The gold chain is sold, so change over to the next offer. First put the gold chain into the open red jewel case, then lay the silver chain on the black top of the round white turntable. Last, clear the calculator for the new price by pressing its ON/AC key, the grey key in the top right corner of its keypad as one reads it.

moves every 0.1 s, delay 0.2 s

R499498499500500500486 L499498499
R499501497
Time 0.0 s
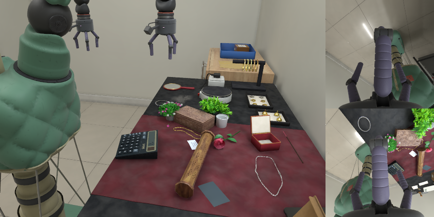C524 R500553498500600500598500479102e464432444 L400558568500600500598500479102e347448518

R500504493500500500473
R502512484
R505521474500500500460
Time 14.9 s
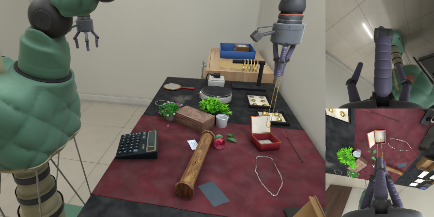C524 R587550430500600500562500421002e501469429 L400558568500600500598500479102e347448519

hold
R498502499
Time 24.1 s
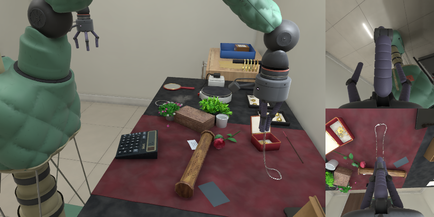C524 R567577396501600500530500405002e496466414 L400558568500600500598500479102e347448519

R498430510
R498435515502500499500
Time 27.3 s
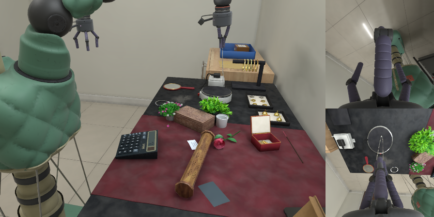C524 R566550535510599507531504405002e492475476 L400558568500600500598500479102e347448518

R499559506e508536510
R498559506e505541512
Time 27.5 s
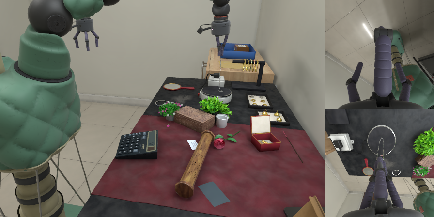C524 R566560537510599507531504405002e493481478 L400558568500600500598500479102e347448518

R498556506e502546511
R498553505
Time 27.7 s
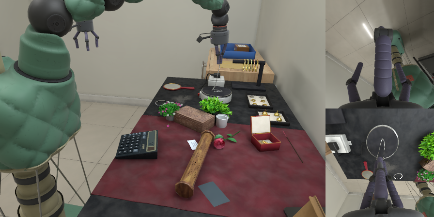C524 R566570538510599507531504405002e495486480 L400558568500600500598500479102e347448518

R498547504
R498541503
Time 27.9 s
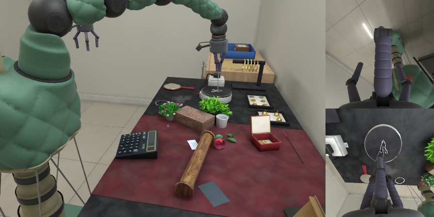C524 R566580540510599507530504405002e495493482 L400558568500600500598500479102e347448518

R498533503
R498525502
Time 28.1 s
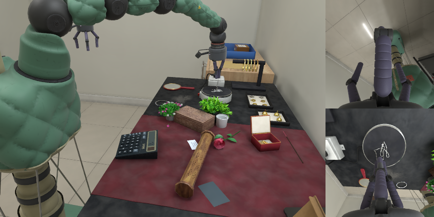C524 R566589540510599507531504405002e496500483 L400558568500600500598500479102e347448518

R498517501
R498510500500500499519
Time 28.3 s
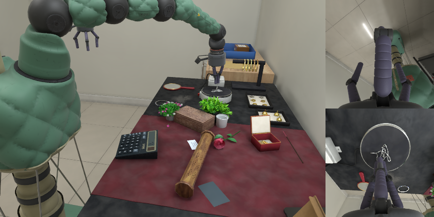C524 R566595541510599507531504405002e495506484 L400558568500600500598500479102e347448518

hold
hold
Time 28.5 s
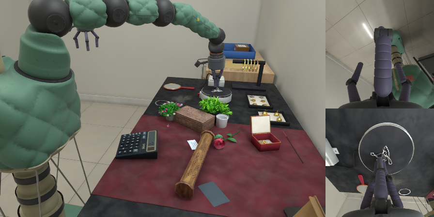C524 R566599542510599507531504405002e495510485 L400558568500600500598500479102e347448518

hold
R498498498
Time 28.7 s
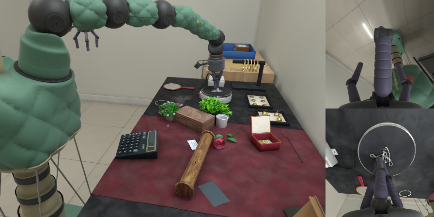C524 R566601542510599507531504405002e495511485 L400558568500600500598500479102e347448518

hold
hold
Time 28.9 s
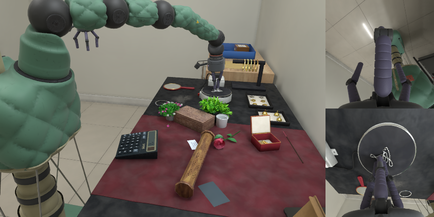C524 R566601542511599507531504405012e495511485 L400558568500600500598500479102e347448518

hold
hold
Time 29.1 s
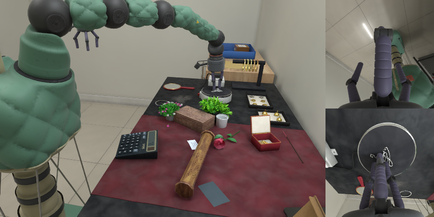C524 R566601542511599507531504405021e495511485 L400558568500600500598500479102e347448518

hold
R497497498
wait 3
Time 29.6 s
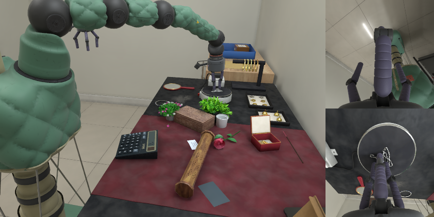C524 R566601542511599507531504405021e495511485 L400558568500600500598500479102e347448518

hold
R498492498
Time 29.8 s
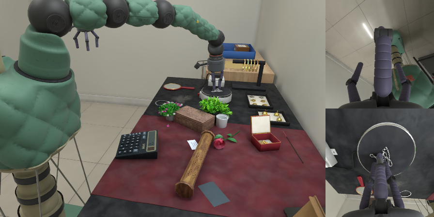C524 R566601542511599507531504405021e495510485 L400558568500600500598500479102e347448518

R498484498500500500507
R496471495
R493461491500500500515
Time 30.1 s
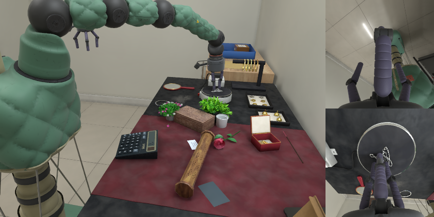C524 R566601542511599507531504405021e495510485 L400558568500600500598500479102e347448518

R487455481500501500500
R480454471500502501500
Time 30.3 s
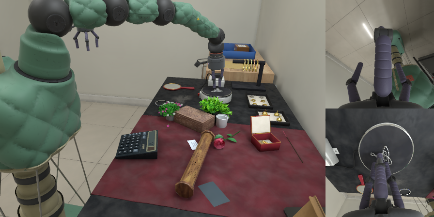C524 R566597541511599507531504405021e495506485 L400558568500600500598500479102e347448518

R471461459500503501500
R465468449500503502500
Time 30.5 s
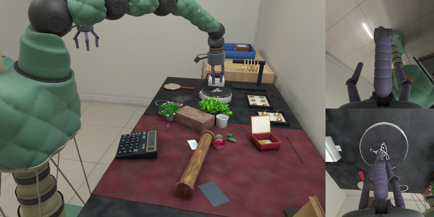C524 R565590539511599507530504405036e496497482 L400558568500600500598500479102e347448518

R461478442499504502500
R459486439499504502500
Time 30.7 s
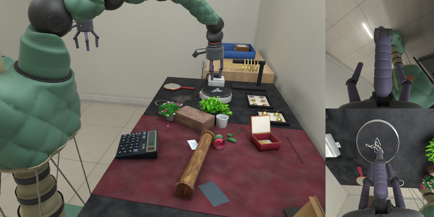C524 R561584534511599507529504404036e495484477 L400558568500600500598500479102e347448518

R458493438499504502500
R457497437499504502500
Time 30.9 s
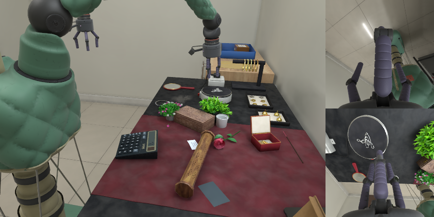C524 R555579525510599507527504404036e493472470 L400558568500600500598500479102e347448518

R457498436499504502500
R457499436499504502500
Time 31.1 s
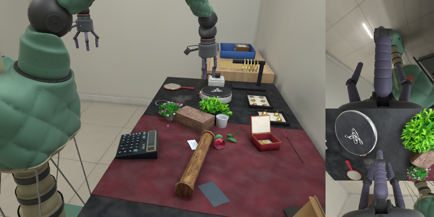C524 R548578515510599506525504403036e491464464 L400558568500600500598500479102e347448518

R457499436499504502500
R457500437499504503500
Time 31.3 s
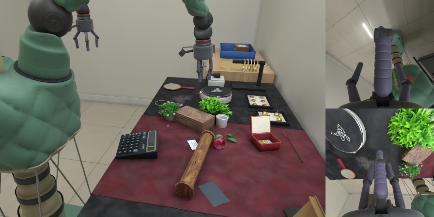C524 R541578505509599506523504403036e488457458 L400558568500600500598500479102e347448519

R458499437499504503500
R458499437498504502500
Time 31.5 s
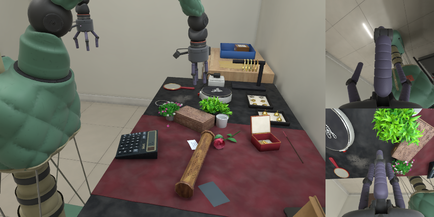C524 R535578494508600505520504402036e485452452 L400558568500600500598500479102e347448519

R458499437498504502500
R457500437499504502500
